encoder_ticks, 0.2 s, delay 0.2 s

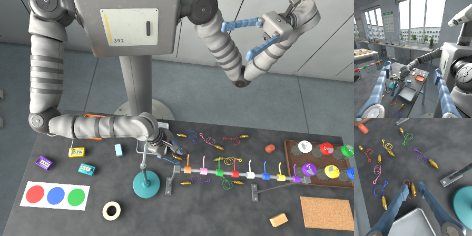R joints 57 16 -81 104 -155 74 9, 477 141 37, 27 52 -81, 84 -54 -7, 27. L joints 25 33 60 132 -91 133 -58, 247 313 460, 29 -95 -7, -95 -28 -14, 124. Camera 700 18 949, -40 14 -91, 14 99 10
2692,2235,1127,3228,282,2889,2151,27,2328,2420,2735,3549,1013,3556,1393,124

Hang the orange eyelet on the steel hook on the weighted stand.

2688,2231,1120,3226,262,2889,2159,27,2328,2420,2735,3548,1013,3556,1393,124
